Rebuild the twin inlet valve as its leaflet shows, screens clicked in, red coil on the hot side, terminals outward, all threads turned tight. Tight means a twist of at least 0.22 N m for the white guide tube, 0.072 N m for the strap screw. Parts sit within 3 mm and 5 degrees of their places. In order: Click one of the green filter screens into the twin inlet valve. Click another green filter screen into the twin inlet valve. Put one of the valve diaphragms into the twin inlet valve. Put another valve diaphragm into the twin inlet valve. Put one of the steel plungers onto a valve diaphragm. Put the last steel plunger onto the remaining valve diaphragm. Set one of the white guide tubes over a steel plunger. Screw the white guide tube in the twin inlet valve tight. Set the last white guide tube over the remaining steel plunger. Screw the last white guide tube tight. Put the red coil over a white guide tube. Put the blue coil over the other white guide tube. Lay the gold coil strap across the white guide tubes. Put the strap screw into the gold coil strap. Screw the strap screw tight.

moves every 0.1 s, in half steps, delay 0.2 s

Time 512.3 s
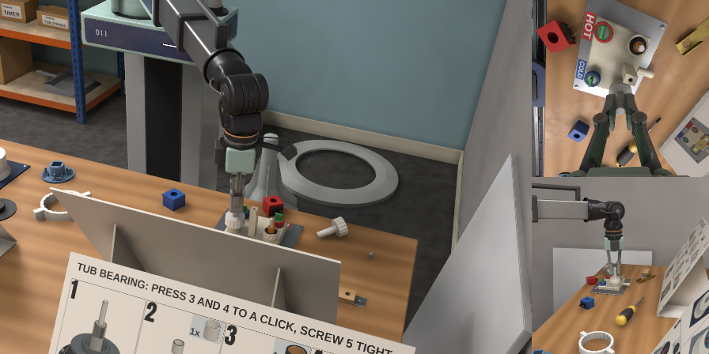C530 R499665502500600500486500401012e489606525

R500500500500608500500
R500500500500568500500
hold
hold
hold
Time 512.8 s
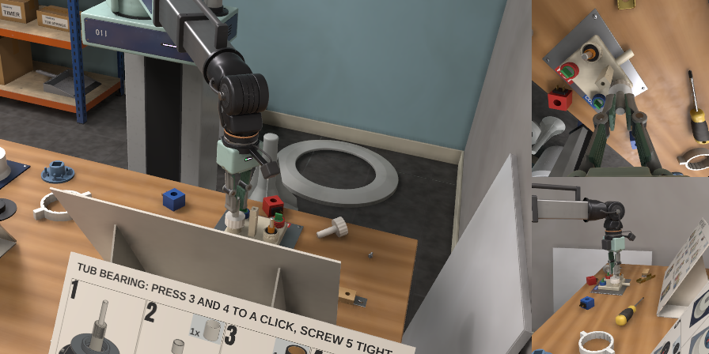C530 R499665502500600500419500441012e489606525

hold
hold
R500500500500500500510
hold
hold
hold
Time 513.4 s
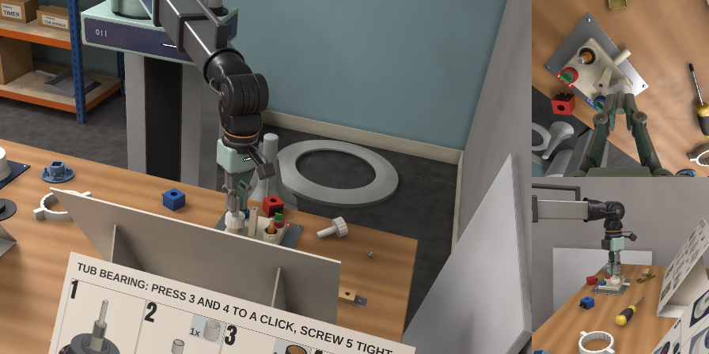C530 R499665502500600500418500443020e489606525

R500500500500482500500
R500500500500436500500
R500500500500388500500
R500500500500356500500
R500500500500342500500
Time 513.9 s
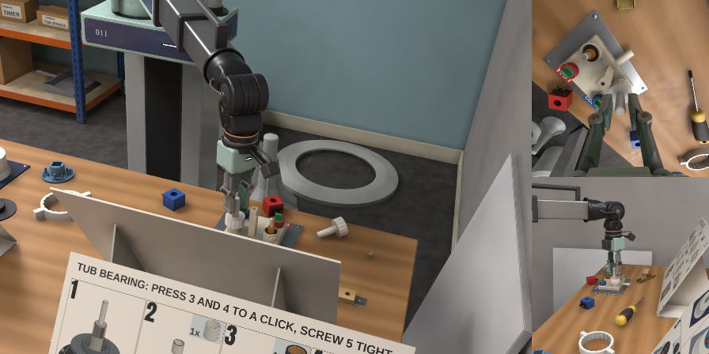C530 R499665502500600500428500430023e489606525

R500500500500338500500
R500500500500338500500
R500500500500338500500
R500500500500336500500
R500500500500336500500
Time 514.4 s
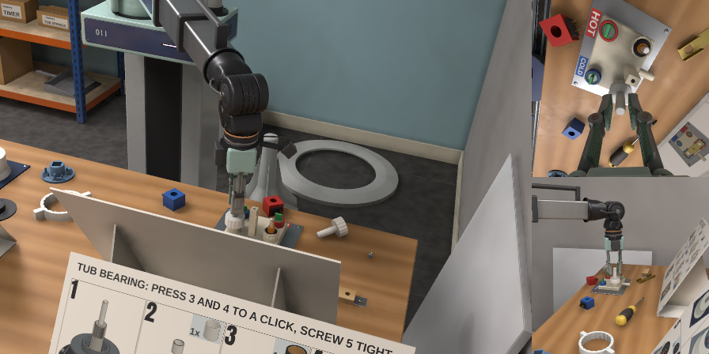C530 R499665502500600500537500407023e489606525

R500500500500336500500
R500500500500336500500
R500500500500336500500
R500500500500336500500
R500500500500338500500
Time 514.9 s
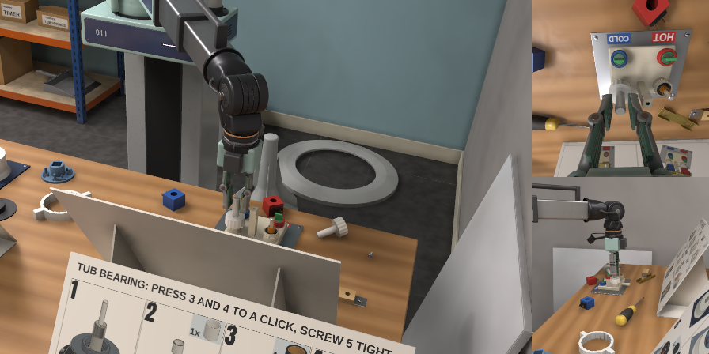C530 R499665502500600500600500494023e489606525

R500500500500338500500
R500500500500336500500
R500500500500336500500
R500500500500336500500
R500500500500336500500
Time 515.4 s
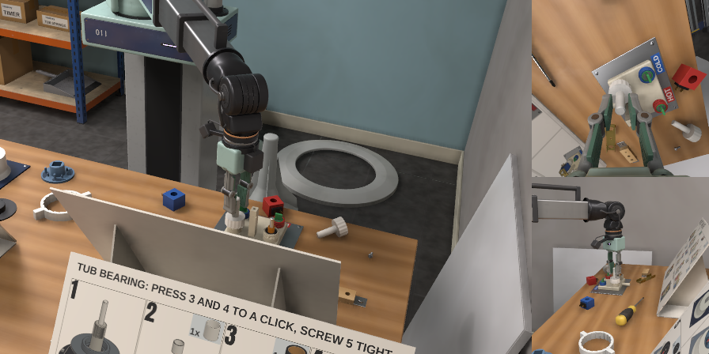C530 R499665502500600500549500587023e489606525

R500500500500336500500
R500500500500336500500
R500500500500336500500
R500500500500338500500
R500500500500340500500
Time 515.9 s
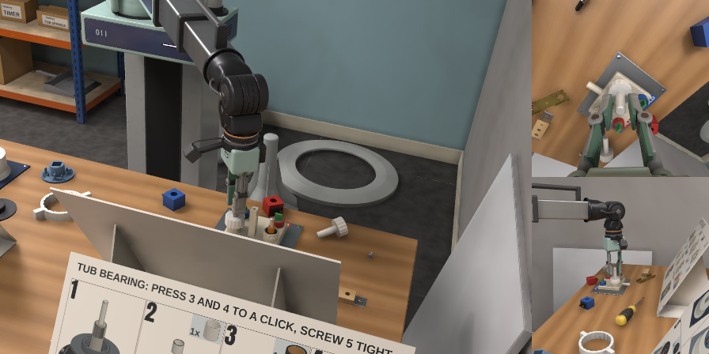C530 R499665502500600500443500582023e489606525

R500500500500346500500
R500500500500362500500
R500500500500390500500
R500500500500422500477
R500500500500456500500
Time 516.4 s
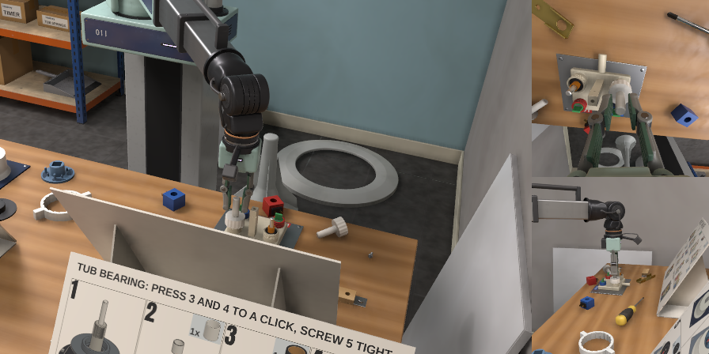C530 R499665502500600500400500496023e489606525

hold
hold
hold
hold
R500500500500518500500
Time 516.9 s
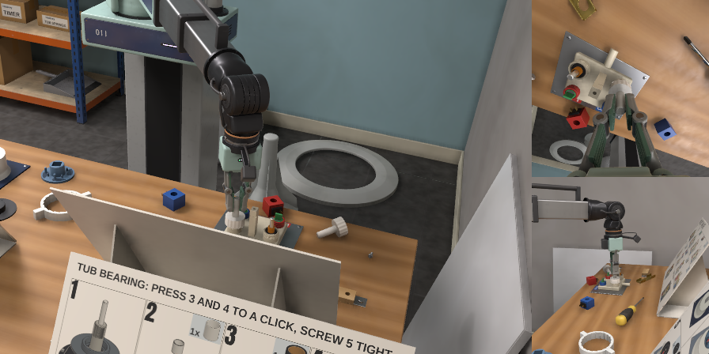C530 R499665502500600500403500477013e489606525

R500500500500564500500
R500500500500610500500
R500500500500642500500
R500500500500654500500
R500500500500660500500
R500500500500660500500
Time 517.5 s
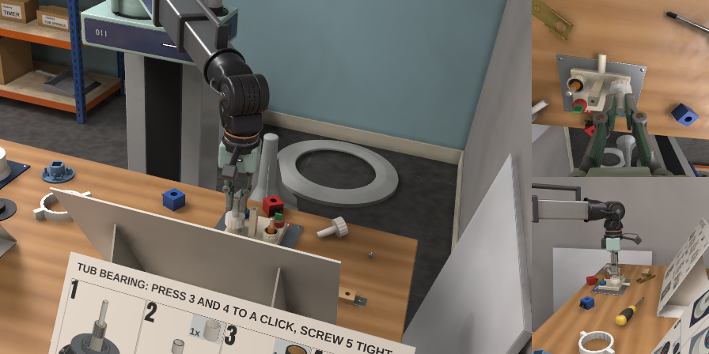C530 R499665502500600500406500533013e489606525

R500500500499662501500
R500500500499662501500
R500500500499662501500
R500500500500662500500
R500500500500660500500
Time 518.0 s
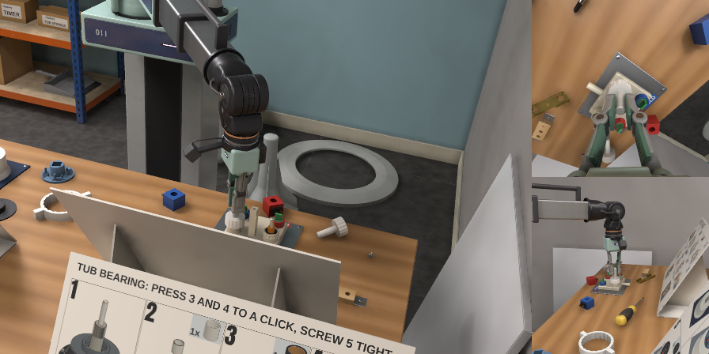C530 R499665502500600500476500597013e489606525

R500500500500660500500
R500500500500660500500
R500500500500662500500
R500500500500662500500
R500500500500662500500
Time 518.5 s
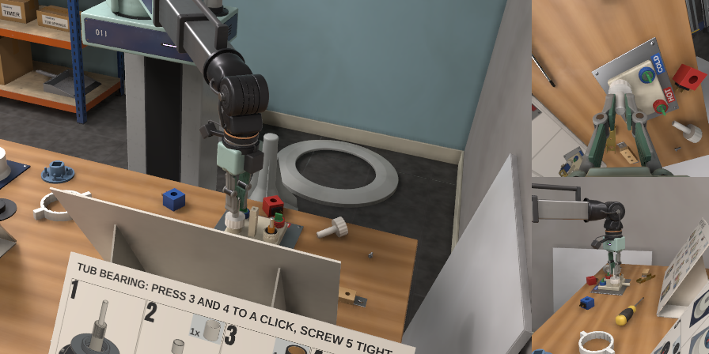C530 R499665502500600500582500557013e489606525

R500500500500662500500
R500500500500662500500
R500500500500662500500
R500500500500660500500
R500500500501660501500
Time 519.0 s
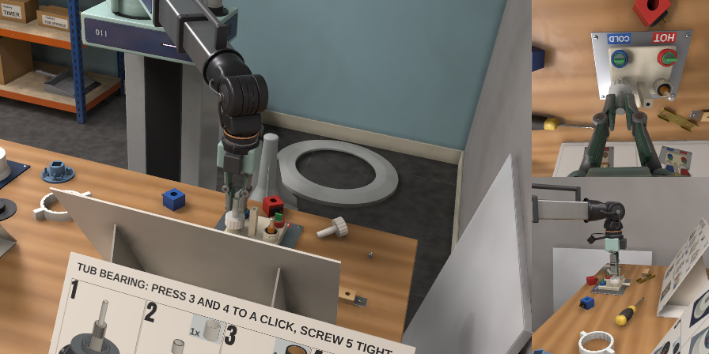C530 R499665502500600500592500462013e489606525

R500500500501660501500
R500500500501662501500
R500500500500662500500
R500500500500662500500
R500500500500650500500
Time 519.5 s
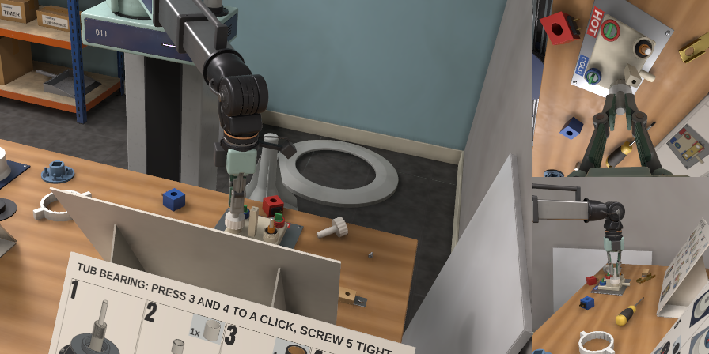C530 R499665502500600500497500400013e489607525

R500500500500624500500
R500500500500588500500
R500500500500550500500
hold
hold
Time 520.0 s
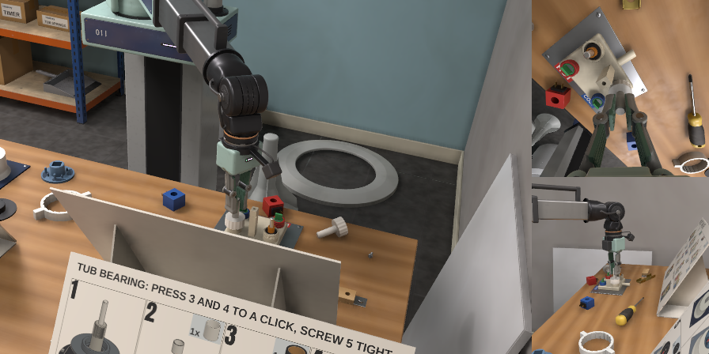C530 R499665502500600500421500438013e489607525

hold
hold
R500500500500500500510
R500500500500500500509
hold
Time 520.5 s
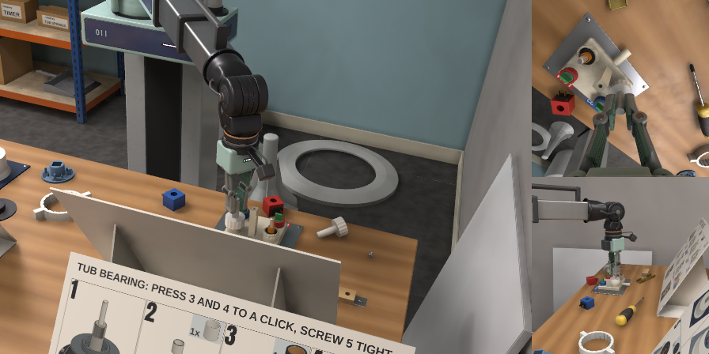C530 R499665502500600500418500443014e489607525

hold
R500500500500498500500
R500500500500460500500
R500500500500412500500
R500500500500368500500
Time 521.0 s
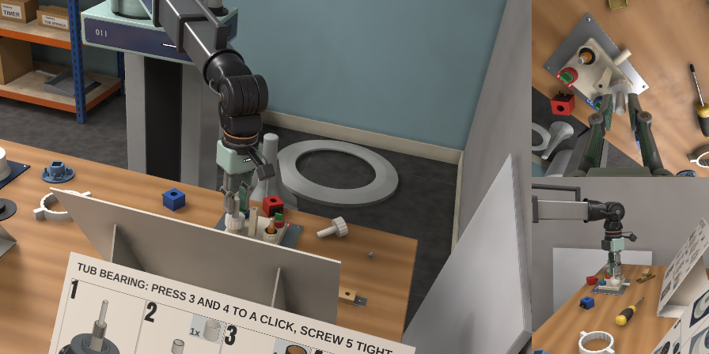C530 R499665502500600500418500443022e489607525

R500500500500348500500
R500500500500340500500
R500500500500338500500
R500500500500336500500
R500500500500336500500
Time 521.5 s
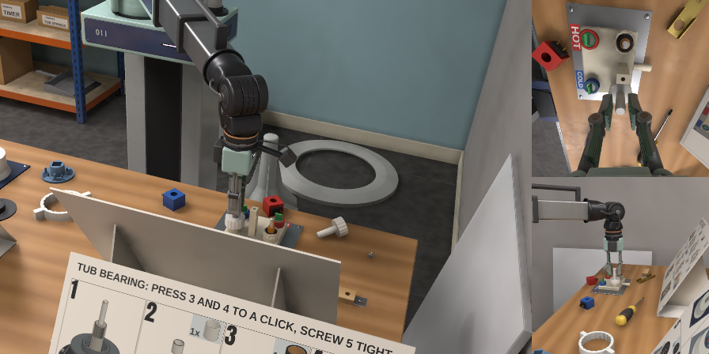C530 R499665502500600500505500400022e489607525

R500500500500336500500
R500500500500336500500
R500500500500336500500
R500500500500336500500
R500500500500338500500
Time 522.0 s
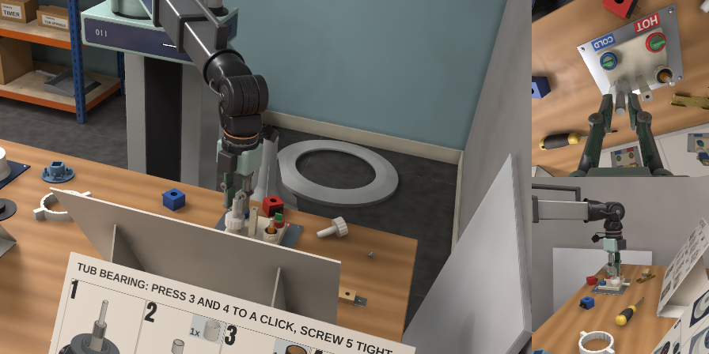C530 R499665502500600500592500461022e489607525

R500500500500338500500
R500500500500338500500
R500500500500336500500
R500500500500336500500
R500500500500336500500
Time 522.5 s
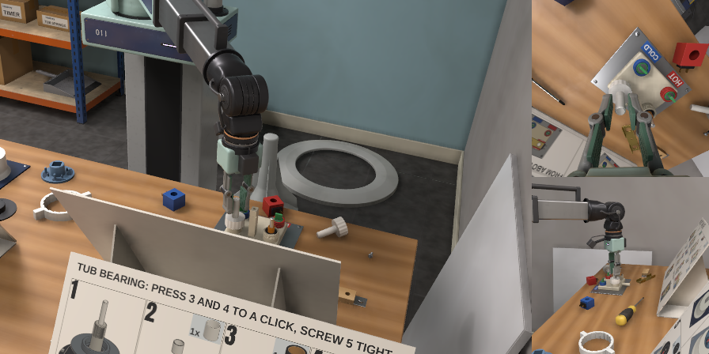C530 R499665502500600500575500566022e489607525

R500500500500336500500
R500500500500336500500
R500500500500336500500
R500500500500336500500
R500500500500336500500
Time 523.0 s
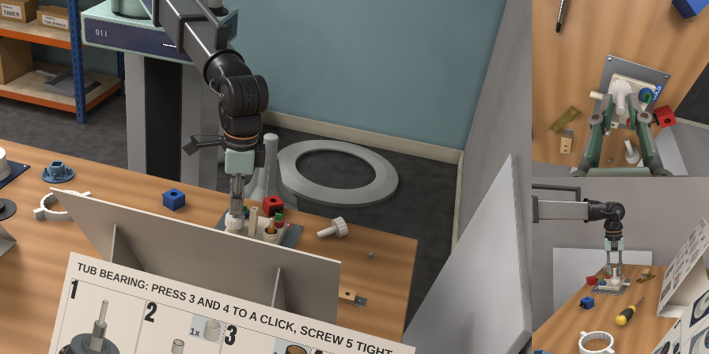C530 R499666502500600500473500596022e489607525

R500500500500338500500
R500500500500344500500
R500500500500352500500
R500500500500376500500
R500500500500404500478
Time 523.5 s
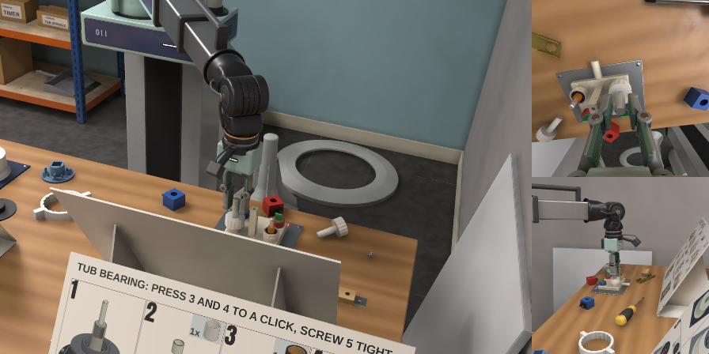C530 R499666502500600500402500521022e489607525

R500500500500440500500
hold
hold
R500500500500500500500
R500500500500538500500
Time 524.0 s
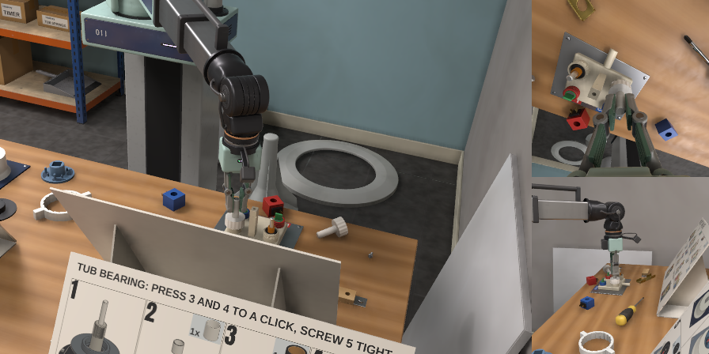C530 R499666502500600500403500478013e489607525

R500500500500588500500
R500500500500630500500
R500500500500650500500
R500500500500658500500
R500500500500660500500
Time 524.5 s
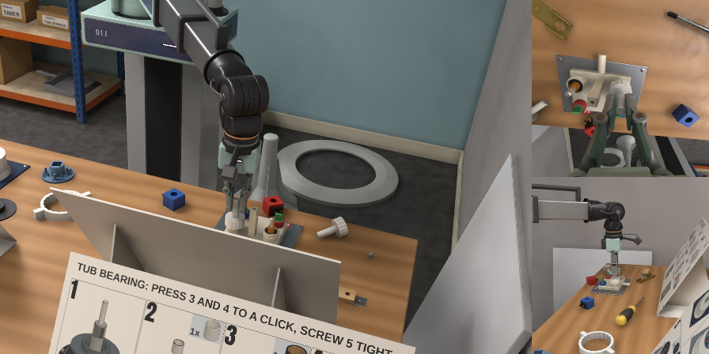C530 R499666502500600500406500533013e489607525

R500500500500662500500
R500500500500662500500
R500500500500662500500
R500500500499660501500
R500500500499660501500
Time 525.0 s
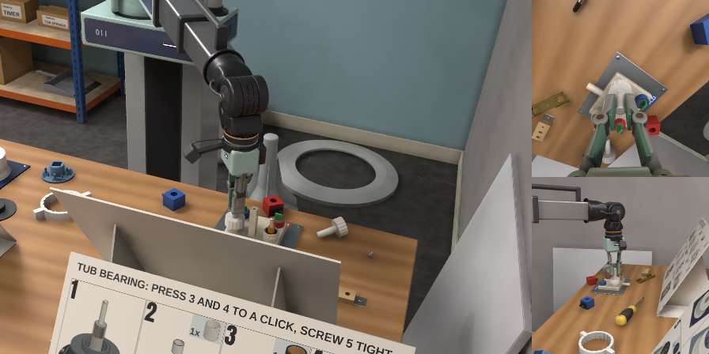C530 R499666502500600500487500599013e489607525

R500500500499660501500
R500500500500662500500
R500500500500662500500
R500500500500662500500
R500500500500662500500
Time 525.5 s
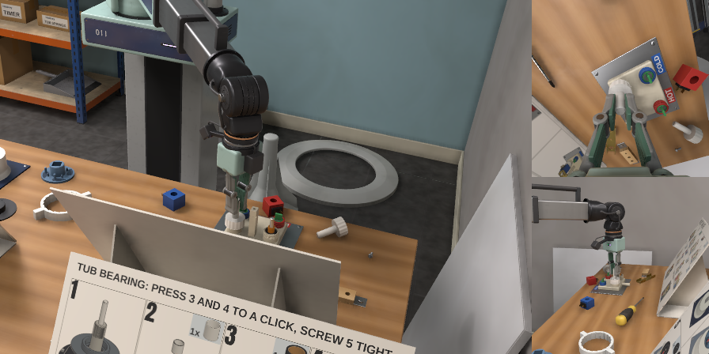C530 R499666502500600500582500557013e489607525

R500500500500662500500
R500500500500662500500
R500500500500660500500
R500500500500660500500
R500500500500660500500
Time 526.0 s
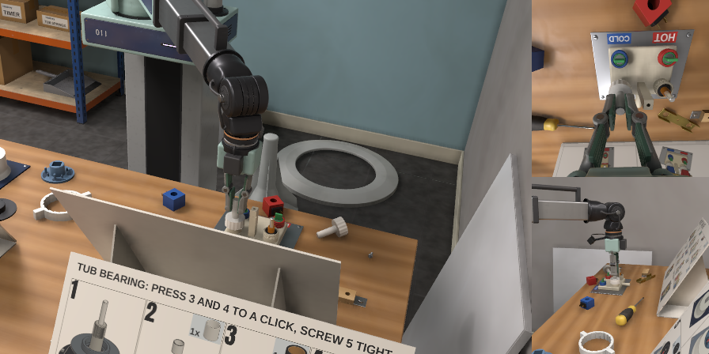C530 R499666502500600500588500452013e489607525

R500500500500662500500
R500500500500662500500
R500500500500662500500
R500500500500662500500
R500500500500660500500
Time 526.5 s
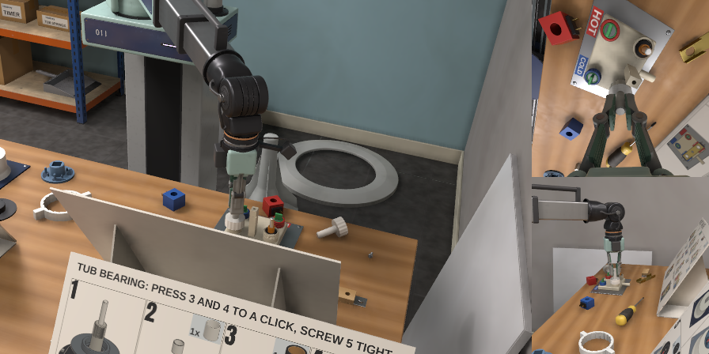C530 R499666502500600500508500400013e489607525

R500500500500638500500
R500500500500608500500
R500500500500568500500
hold
hold
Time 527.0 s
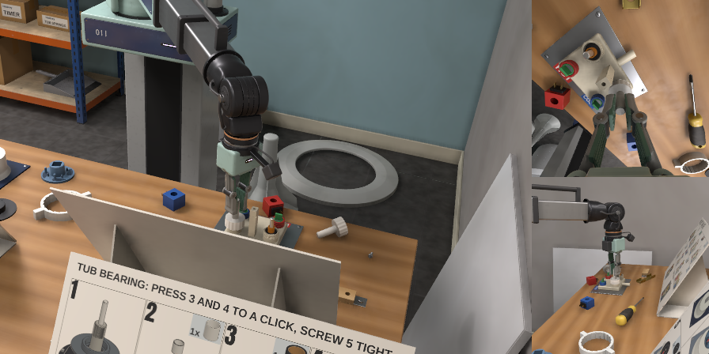C530 R499666502500600500421500439013e489607525

hold
hold
hold
R500500500500500500510
hold
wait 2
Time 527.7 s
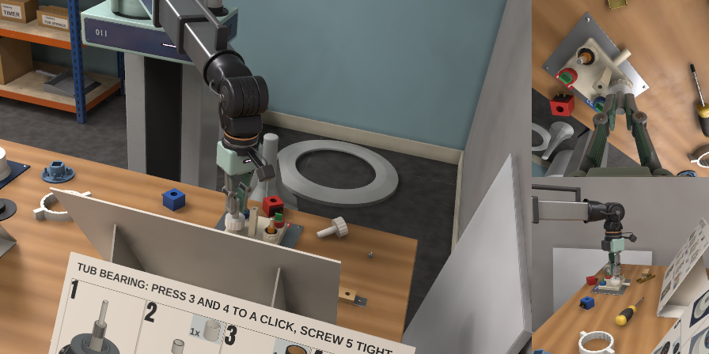C530 R499666502500600500417500443013e489607525

R500500500500484500500
R500500500500442500500
R500500500500398500500
R500500500500368500500
R500500500500354500500
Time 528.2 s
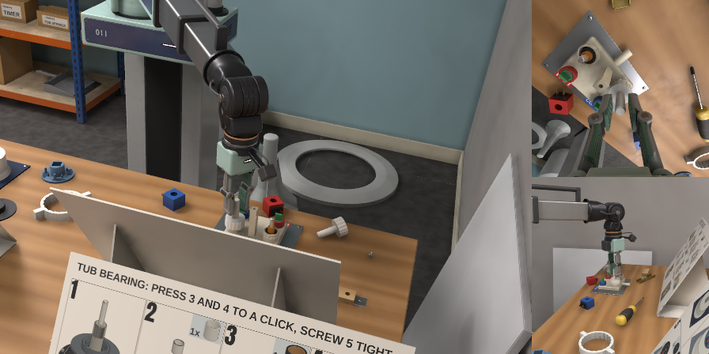C530 R499666502500600500427500432023e489607525

R500500500500350500500
R500500500500350500500
R500500500500350500500
R500500500500350500500
R500500500500350500500
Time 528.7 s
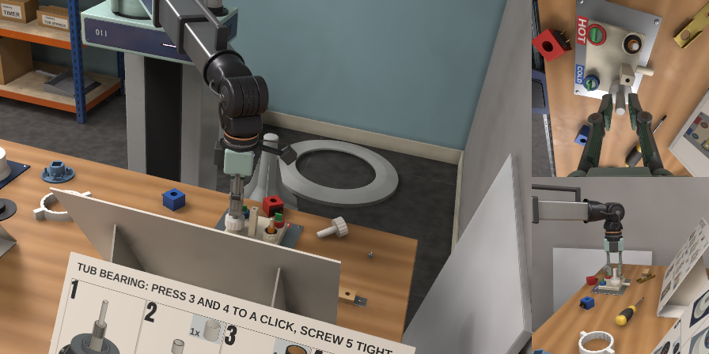C530 R499666502500600500507500400023e489607525

R500500500500350500500
R500500500500350500500
R500500500501350501500
R500500500501350501500
R500500500500350500522
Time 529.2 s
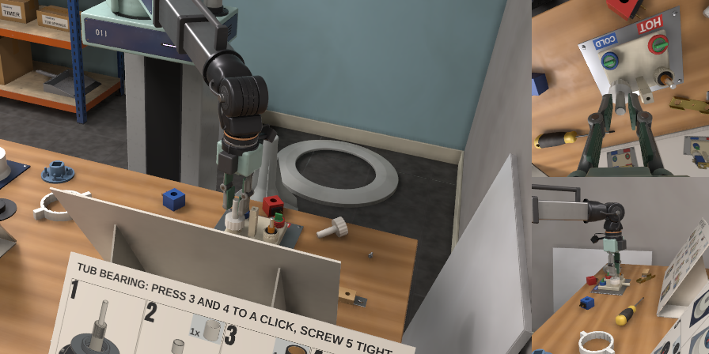C530 R499666502500600500593500464023e489607525

R500500500500350500500
R500502500500350500500
R500504500500350500500
R500506500500350500500
R500506500500350500500
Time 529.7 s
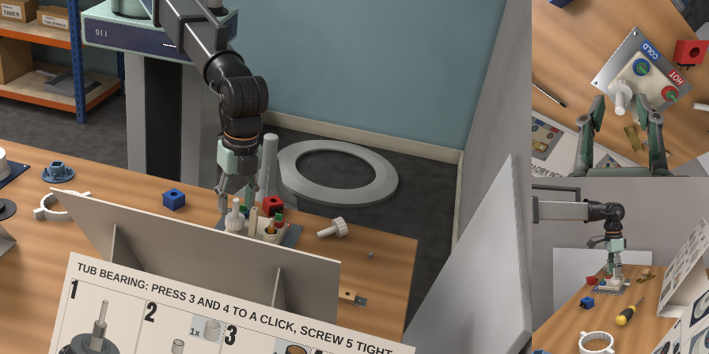C530 R499666502500600500585500553045e489607525

R500508500500352500500
R500510500500358500500
R500514500500374500500
R500516500500400500500
R500518500500430500500
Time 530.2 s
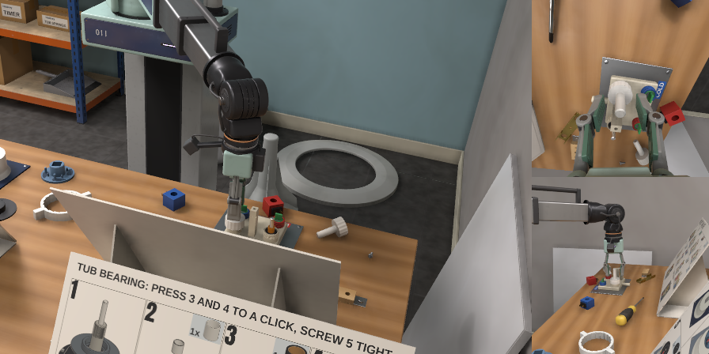C530 R499668502500600500490500600045e489609525

R500524500500460500500
R500526500
R500522500
R500514500500498500485
R500508500
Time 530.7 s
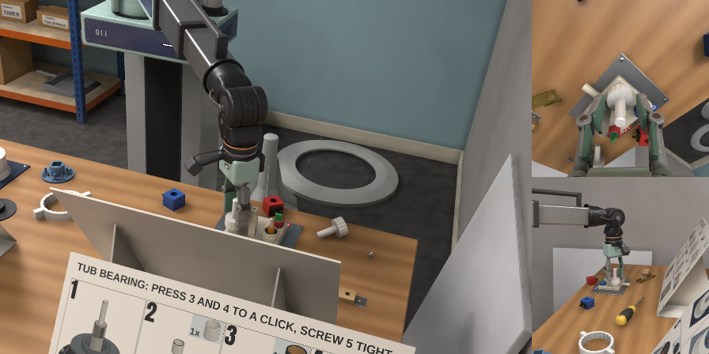C530 R499671502500600500453500588045e489612525

hold
hold
hold
hold
R500502500500518500500
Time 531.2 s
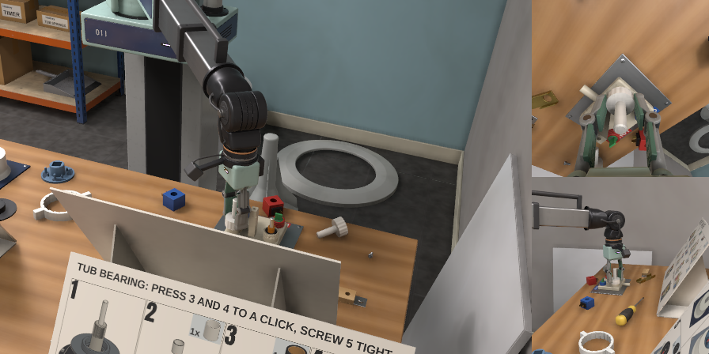C530 R499673502500600500452500588038e489613525

R500502500500562500500
R500502500500608500500
R500502500500640500500
R500502500500650500500
R500502500500646500500
R500502500500632500500
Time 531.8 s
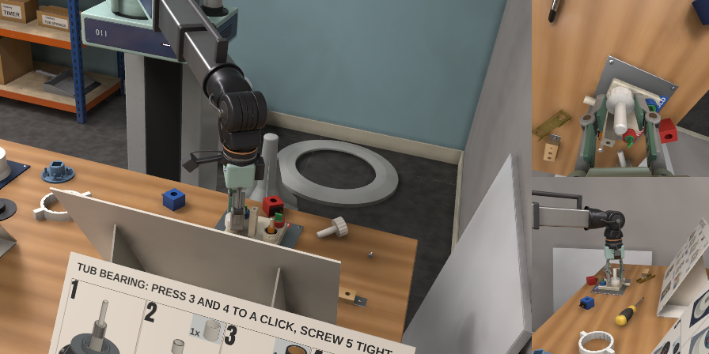C530 R499673502500600500506500600038e489613525

R500502500500604500500
R500502500500574500500
R500502500500542500500
R500502500500522500500
hold
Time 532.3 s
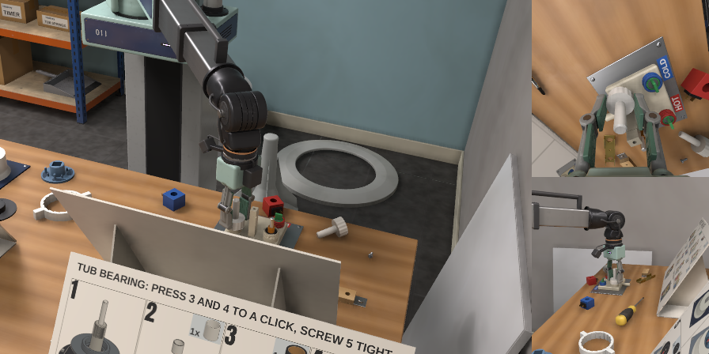C530 R499673502500600500571500571038e489613525

hold
hold
R500502500500502500510
R500502500500500500507
hold
hold
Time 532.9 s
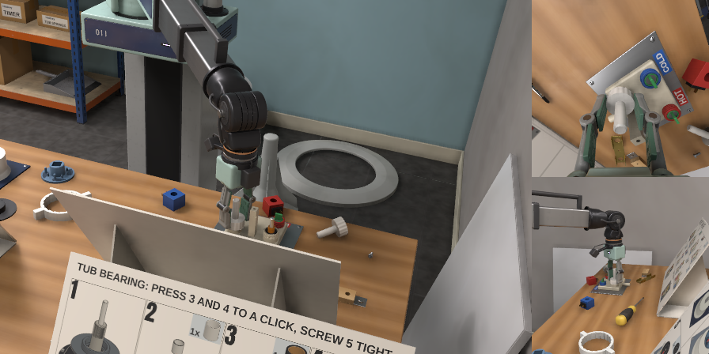C530 R499673502500600500577500564038e489613525

R500498500
R500484500
R500464500
R500446500
R500434500
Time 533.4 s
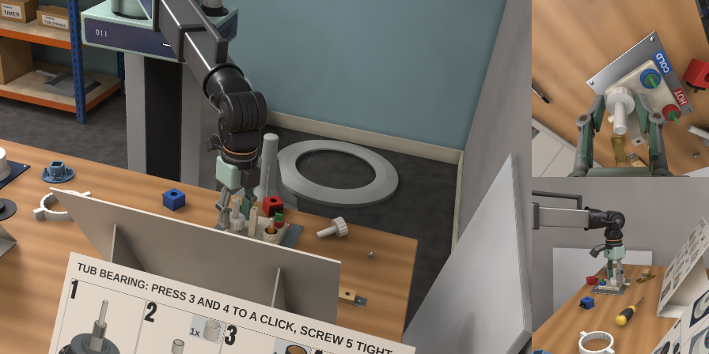C530 R499673502500600500577500564045e489613525

R504428501500496500500
R514426503501490499500
R545436506503464492500
R585456509503436486500
R617476513502410479500
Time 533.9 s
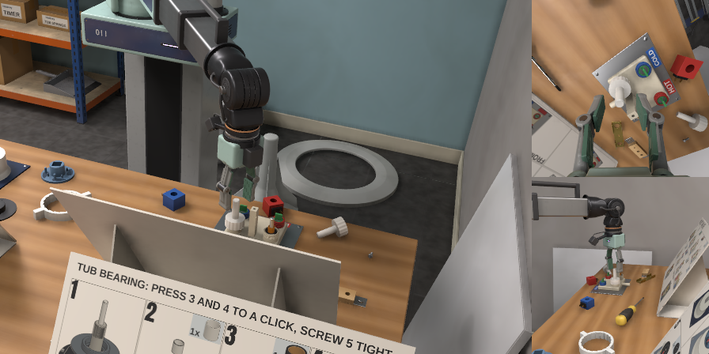C530 R500659503500600500575500566045e490600525

R634492516500398477489
R637498516497394475500
R639502518494394472500
R633518518492398472500
R624540518489406472500
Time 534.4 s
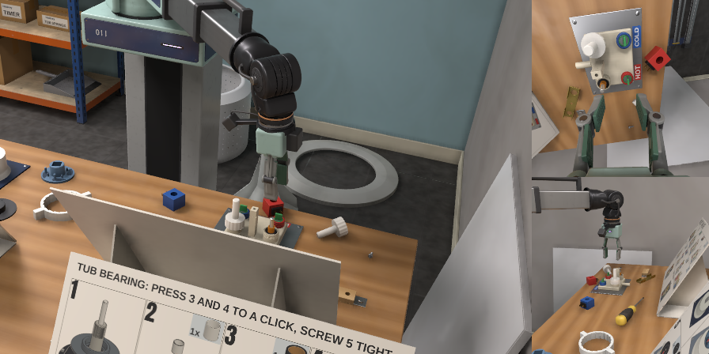C530 R523655505513599505522492597038e506598524

R596564512490426476500
R565578509493450484500
R534574503496472490500
R516562501
R504538501
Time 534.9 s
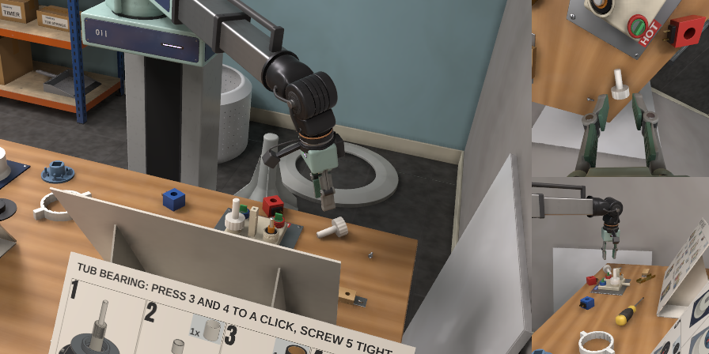C530 R544665508524596510468499595034e517609523

R501520501
hold
hold
hold
R499516499
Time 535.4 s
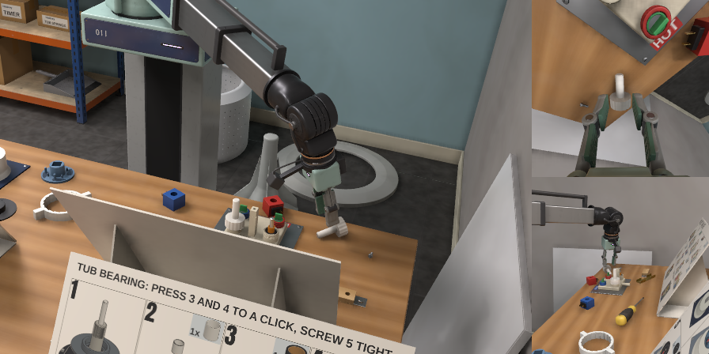C530 R545671508526596510464500593034e517614523

R499532499
R499544499
R499548499
R500542500
R500534500
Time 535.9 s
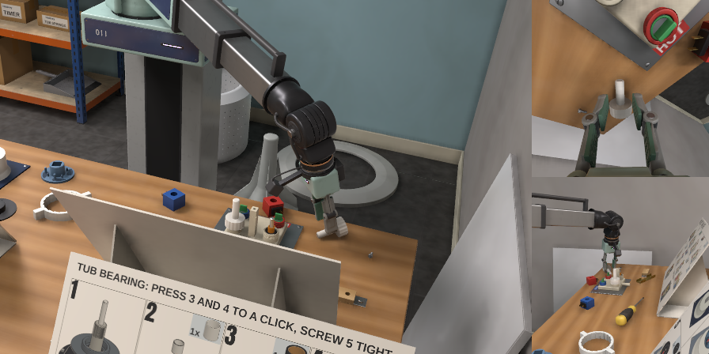C530 R545677508526596510465500593034e517619523

R500522500
hold
hold
R500500500500500500475
hold
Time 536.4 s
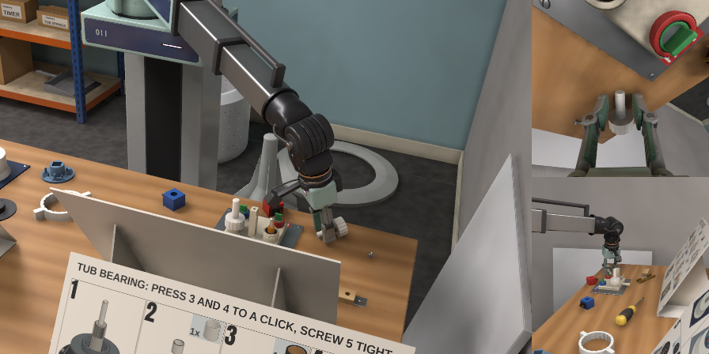C530 R545681508526596510465500594034e517623523

hold
hold
hold
hold
R500500500500500500495
R500500500500500500504
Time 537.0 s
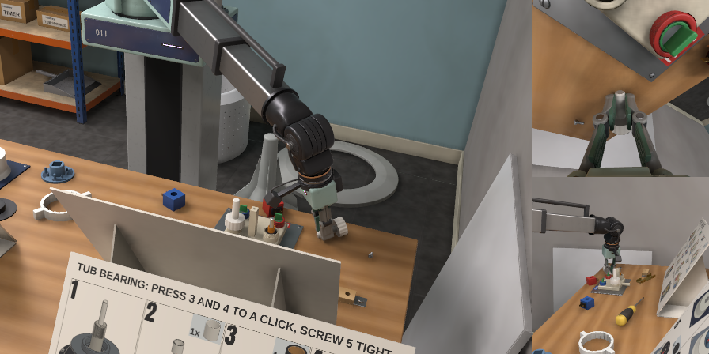C530 R545681508526596510465500594013e517623523

hold
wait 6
R500478500
R500450500
R500414500
R497390500496498504500
